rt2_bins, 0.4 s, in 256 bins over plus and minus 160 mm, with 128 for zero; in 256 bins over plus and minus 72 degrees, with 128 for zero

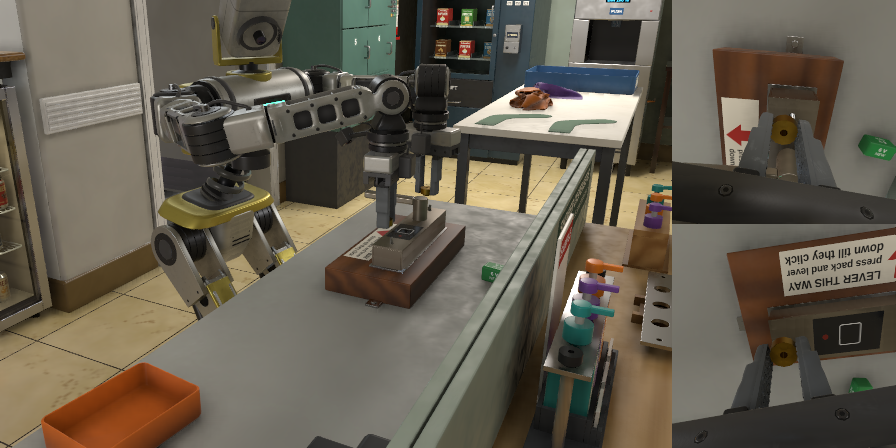R 530 -175 133, 1 0 -100, -27 96 0, 24. L 492 31 132, 0 0 -100, 100 4 0, 22. Base. Camera 1082 -1039 493, -57 75 -34, 79 61 0

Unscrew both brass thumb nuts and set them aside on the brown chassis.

0 98 103 118 128 128 100 225 92 141 118 128 128 100 226 128 128 128
